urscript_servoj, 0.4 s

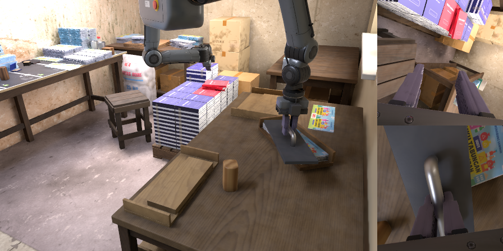R joints 8 107 -70 115 -27 -5 -141, 168 -560 140, 0 0 -100, 87 -50 0, 16. L joints -11 6 -11 105 60 -43 -92, 448 402 138, 53 59 -61, 42 44 79, 50. Torso joints 546. Base. Camera -587 -1226 619, 43 80 -43, 88 -48 -3
servoj([0.1414, 1.8678, -1.2232, 2.0025, -0.4755, -0.0915, -2.4616]) # right
rq_move(213) # right
servoj([-0.1862, 0.1098, -0.1863, 1.8367, 1.0551, -0.7481, -1.6032]) # left
rq_move(118) # left
set_torso([0.546])
set_base([0.000, 0.000, 0.0000])

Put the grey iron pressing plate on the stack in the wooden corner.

servoj([0.1863, 1.7042, -0.9963, 2.0029, -0.7619, -0.1811, -2.4882]) # right
rq_move(254) # right
servoj([-0.1854, 0.1088, -0.1871, 1.8344, 1.0538, -0.7469, -1.6009]) # left
set_base([0.000, 0.000, -0.0002])
